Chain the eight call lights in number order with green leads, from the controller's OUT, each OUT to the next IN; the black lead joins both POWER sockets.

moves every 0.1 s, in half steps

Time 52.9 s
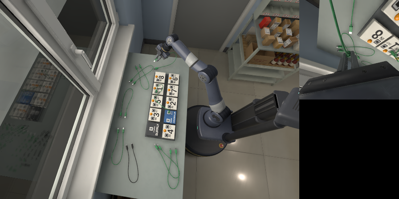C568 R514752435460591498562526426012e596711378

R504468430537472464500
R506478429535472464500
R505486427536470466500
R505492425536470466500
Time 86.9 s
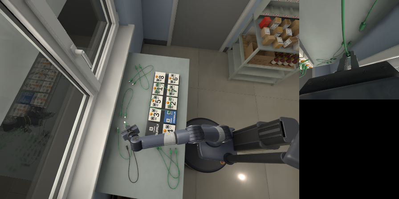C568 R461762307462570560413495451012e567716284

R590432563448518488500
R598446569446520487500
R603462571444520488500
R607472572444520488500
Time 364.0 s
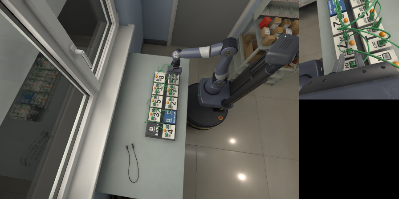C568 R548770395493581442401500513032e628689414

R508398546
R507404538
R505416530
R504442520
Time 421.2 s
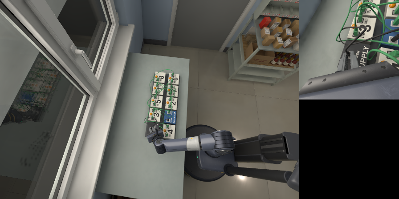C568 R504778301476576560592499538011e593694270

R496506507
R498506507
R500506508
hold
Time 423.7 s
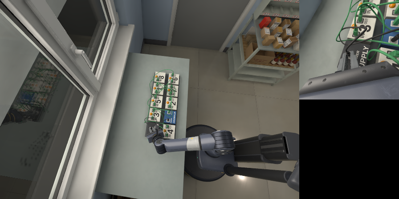C568 R504778301476576561592499538011e593694270

R493506498
R491506498
R489506499
R488506502
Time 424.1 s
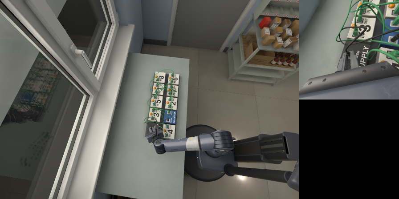C568 R504778301477576561593498538011e592695270

R492506502
R496506501
R496508501
R498510501
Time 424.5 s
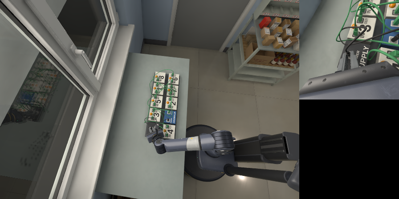C568 R504778301476576560592499538011e592695270

hold
R498514501
R501514502
R501516502
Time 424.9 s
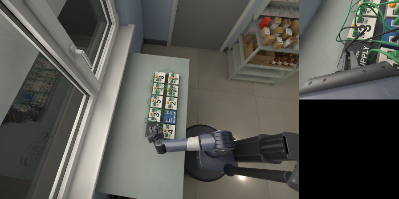C568 R504779301475575561592500539011e593694270

R501518502
R501520502
R501518502
R501518502
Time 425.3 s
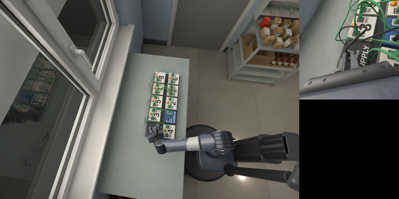C568 R504780301475575561592500539011e592694270

R501520502
R501522502
R502524501
R502526501
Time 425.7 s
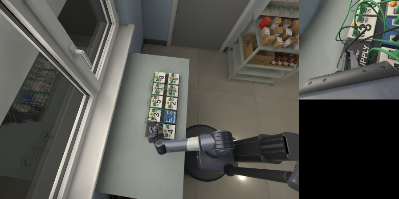C568 R504780301474575561592500539011e592695270

R502526501494500495500
R502526501494500493500
R498500501500500500500
hold
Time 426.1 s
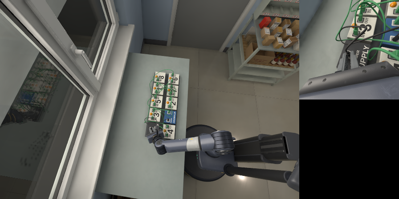C568 R504780301475574562592499539011e592695270

hold
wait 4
R498498501
R498494501
R498492501
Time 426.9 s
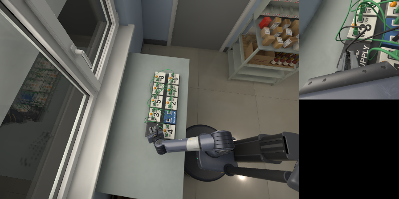C568 R504780301475575561592499539011e592695270

hold
R500490500
hold
hold
R498500501
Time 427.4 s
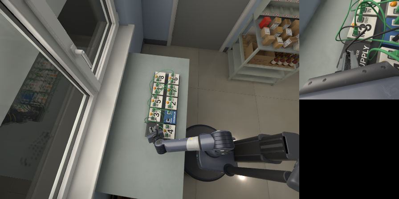C568 R504780301475575561592499539011e593694270

R498508501
R498512501
R498516501
hold
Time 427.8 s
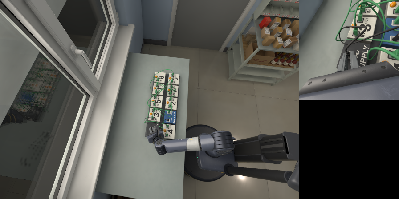C568 R504780301474574562592499539011e592695270

hold
R499510502
R499506502498500501521
R499504502
R501500502
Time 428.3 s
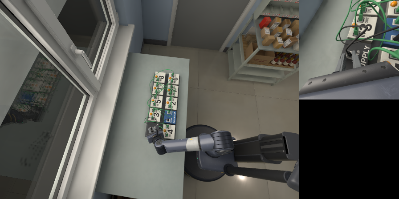C568 R504780301474574562592500539024e592695270

hold
R504496499
R506490492
R507478483
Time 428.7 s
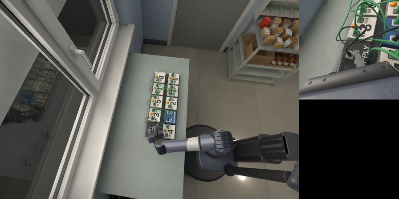C568 R504779301474574562592500539032e593694270

R512456471
R519434461
R522410454
R522398456
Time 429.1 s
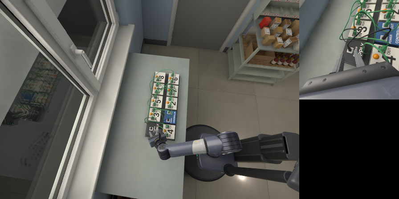C568 R507766293474574562592500539032e600691268

R518398463
R513416473
R507442483
R506464492
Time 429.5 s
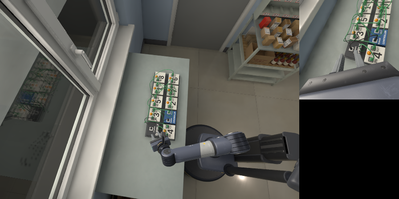C568 R510747286474574562592500539032e607689267

R503484497
R502494499
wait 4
R501500502
hold
R501500502
hold
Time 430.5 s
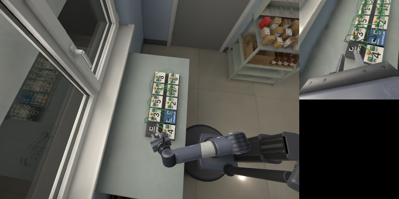C568 R510745286474574562592500539032e607689267

hold
R502488501
R509472502
R529456500
R553446496
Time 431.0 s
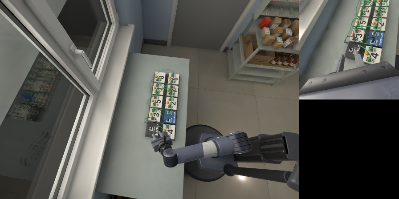C568 R513740286474574562592500539032e610689268

R580436495
R596434494
R596440492
R582454494
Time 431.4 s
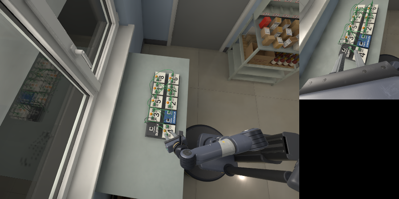C568 R532727284474574562592500539032e628686271

R558474497499500498500
R537490499
R516498499
hold
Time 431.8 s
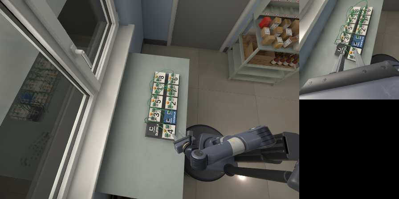C568 R541723283474575561592500539032e635686274

R501500502
R501500502
hold
hold
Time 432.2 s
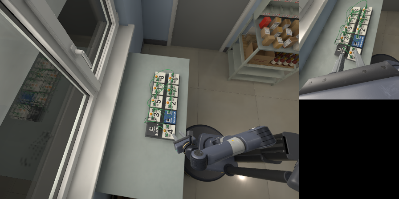C568 R541723283474575561592500539032e635686274

hold
hold
hold
hold
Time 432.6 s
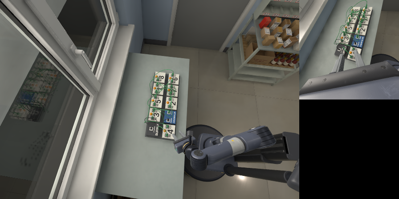C568 R541723283474575561592500539032e635686274

done
